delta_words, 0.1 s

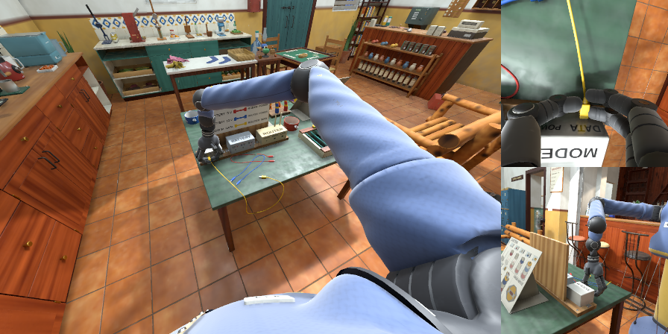R -232 667 690, -11 99 -6, -86 -12 -49, 6, tips 0 -15 157, 15 10 159, -15 16 160. Base. Camera 710, 0 72 69, 100 0 0

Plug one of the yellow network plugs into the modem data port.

R left 2 up 1 away 7 ccw 1 close 5t500518489i500485492m500483491
